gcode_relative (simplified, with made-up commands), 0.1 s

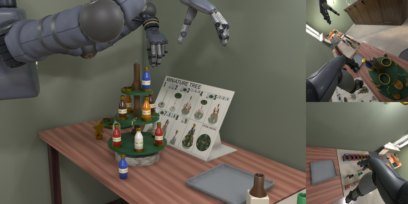R 555 -356 1294, 0 0 -100, 90 -45 0, 96, tips 15 -12 123, 21 106 124, 4 106 125, -13 107 122, -28 104 102. L 576 82 1164, 0 0 -100, 2 100 0, 32, tips 15 -23 124, 24 -71 126, 6 -70 125, -10 -40 66, -21 -40 59. Base. Camera 34 -1324 1409, 35 90 -26, 93 -36 0

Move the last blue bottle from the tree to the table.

T2 G91 G1 X-10.9 Y-10.2 Z5.0 A0.0 B0.0 C-1.0 S32.2
